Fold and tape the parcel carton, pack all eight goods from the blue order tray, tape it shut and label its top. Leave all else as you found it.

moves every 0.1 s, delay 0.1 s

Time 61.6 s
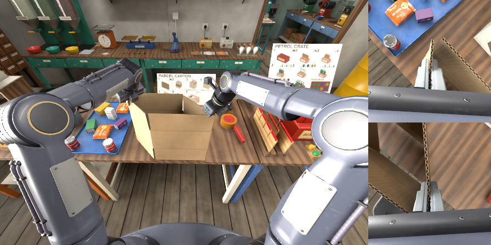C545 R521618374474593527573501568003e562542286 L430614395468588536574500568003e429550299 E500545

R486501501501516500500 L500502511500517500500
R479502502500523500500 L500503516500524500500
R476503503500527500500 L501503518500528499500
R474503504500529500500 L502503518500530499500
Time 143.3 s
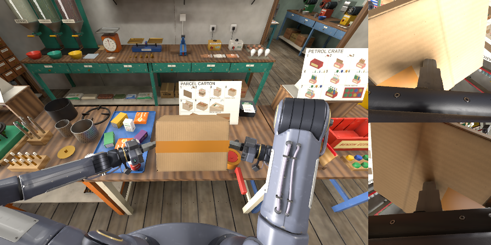C545 R541637354410510541457481412000e563561313 L468637353587509548451519585000e368595274 E500545

R495500497523483502500e528519505 L506500497524518500500
R495500498523483500500e526516503 L506499498523518501500
R495500498524482498500e525514500 L506499498523518503500
R496500499524482497500e523513498 L506500499523519505500
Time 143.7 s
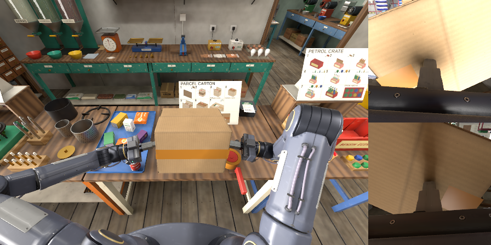C545 R541637353402497517483516403000e576568314 L468637352597496524476484596000e369602282 E500545

R496500501523483496500e518511498 L506500501523519506500
R496501502523484494500e511508500 L505500502523518507500
R497503502524484492500 L504502502523517508500
R497504503524485491500 L504504503523516509500
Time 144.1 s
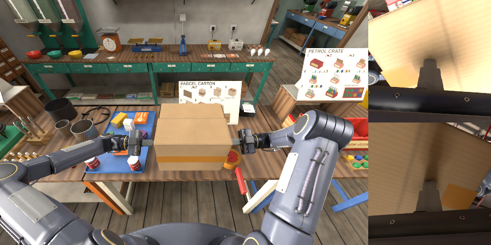C545 R540638354400503492508548413000e584573313 L468638353600503497504452587000e374602292 E500545

R497506504523486490500 L504506504523515510500
R497507505523487489500 L503507505523514512500
R497508505523489488500 L503508506522512513500
R497508506524490487500 L504508507524511513500
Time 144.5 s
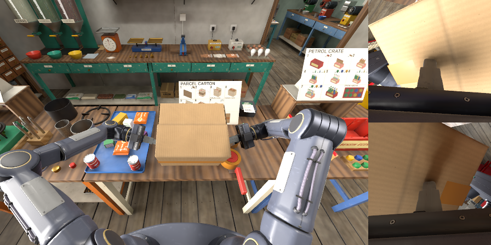C545 R541641356405523477532571437000e581573315 L468641356596522481529429565000e380600300 E500545

R497508506524492488500 L504508507524510513500
R497510506523493488500 L504510507523508513500
R497514507523494488500 L504513507523506512500
R496516507524496488500 L504516507524505512500
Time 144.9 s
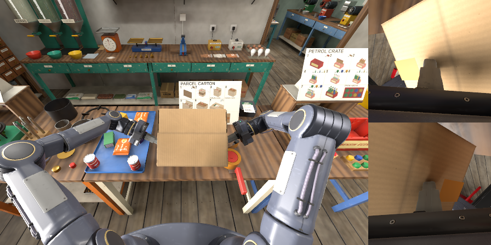C545 R541645360414548479552579468000e578568313 L468645360586547481550421534000e385593304 E500545

R496516507523498490500 L504516507523504511500e502492498
R496516506523498491500 L504516506523502510500
R495517506523499492500 L504517506523501508500
R495517505524500493500 L504517505524501507500
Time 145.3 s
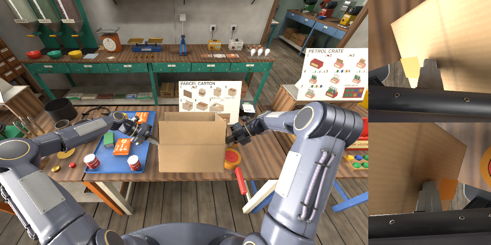C545 R542653363424564496565576496000e576563309 L468653363577564497564423505000e385589302 E500545

R496518505523500495500e504495493 L505518504523500505500
R496519504523500497500e508501496 L505519504523500503500
R495521503523500498500 L505520503523500502500
R495521502518500499500 L505520502519500501500
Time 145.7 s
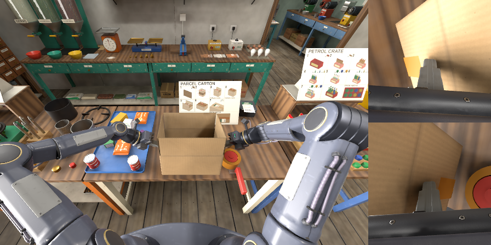C545 R542660366428568516570569518000e579560305 L467660366572567516569430483000e383588299 E500545

R495519501510500500500 L505519500510500500500
R495518500 L505518500
R495515500 L505515499
R494511499 L505511498
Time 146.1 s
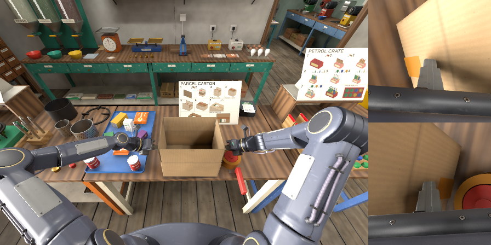C545 R542669367430566528571564529000e584565306 L467669367571565528571435472000e380594298 E500545

L505505498
hold
hold
R495501499 L504501498
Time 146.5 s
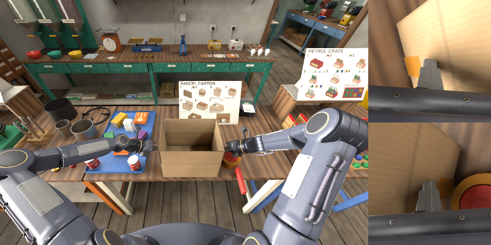C545 R542672367430566529572564529000e585567308 L467672367571565529571435472000e380596299 E500545

R497502499 L502503498
R505502499 L495503499
R514498498 L486499499500501500500
R525478496499501499500 L478482499499500503500
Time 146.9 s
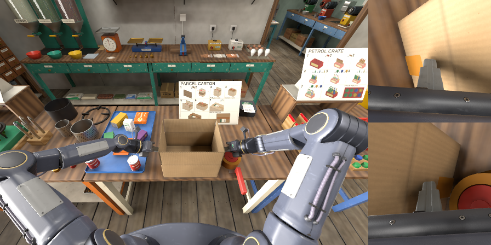C545 R543672367429565528571564529000e586568308 L466672367571564528570435472000e379597298 E500545

R532459491498502496500 L474464496497499507500
R537463475494504489500 L470461488491497517500e520434484
R539480458490507483500 L465467480486495527540e538422486
R540493448489508480500 L461473474484493532540
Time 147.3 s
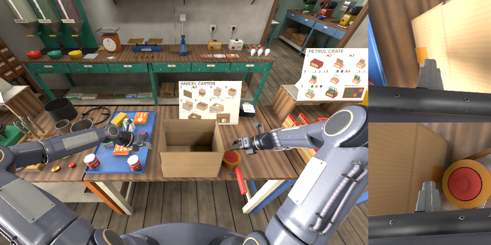C545 R557660360438574527579558522000e584557298 L454660364558578523581446479000e381582292 E500545

R539500443489508479500 L458476468483493533540
R538502442489508478500 L456478465483493534540
R535502446490507480500 L459479466484493532540
R523501465493505487500 L473485478489495521540
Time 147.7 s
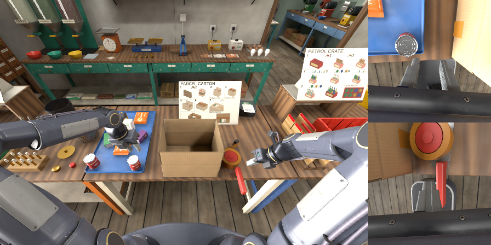C545 R573659337466592520594534505000e577544281 L436650351514599506599487497040e399556285 E500545

R509501486 L489494491495498508532
hold
hold
hold
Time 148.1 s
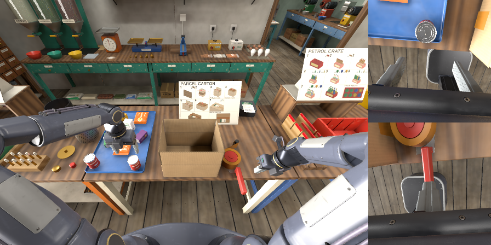C545 R577659331474595517596526500000e576542276 L432647347501600499600499500080e404552284 E500545

hold
R500499499
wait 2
B502504496
B508514484
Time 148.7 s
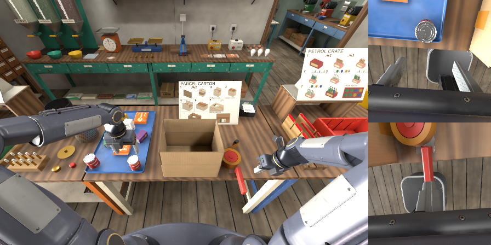C545 R577659331474595517596526500000e576542276 L432647347501600499600499500080e404552284 E500545

L499500499 B516528468
L497501500500500500500 B523539455
B526545449
B525544450
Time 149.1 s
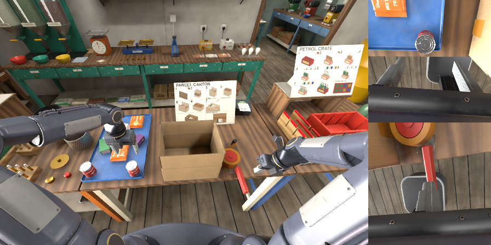C545 R577659331474595517596527500000e575542276 L431647347501600499600499500080e403552285 E500545

B520535459
R502500498500500500500 L503498498 B513523473
hold
hold
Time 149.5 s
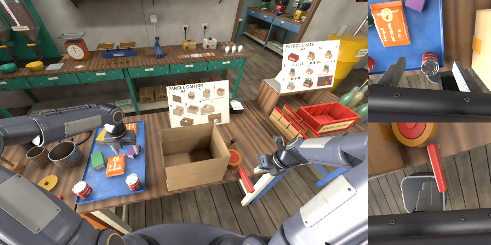C545 R578659330474595517597526500000e577542275 L433648347501600499600499500080e405552283 E500545

hold
hold
hold
hold
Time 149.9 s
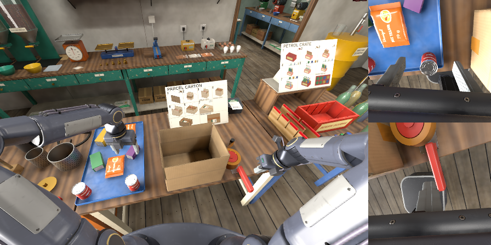C545 R577659331474595517596526500000e575542276 L432647347501600499600499500080e404552284 E500545

hold
L480517499500495500530
L460534499500491500500
L449544499500489500500
